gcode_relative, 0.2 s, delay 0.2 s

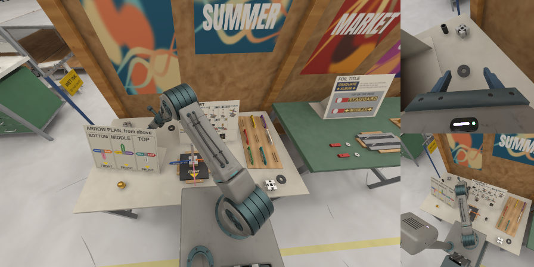R 622 448 132, 31 62 -72, 89 -45 0, 78. Base. Camera -2 146 833, 60 -3 -80, -6 -100 0

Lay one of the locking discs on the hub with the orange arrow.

G91 G1 X0.2 Y7.2 Z-25.2 A0.2 B-0.2 C0.8 S77.8
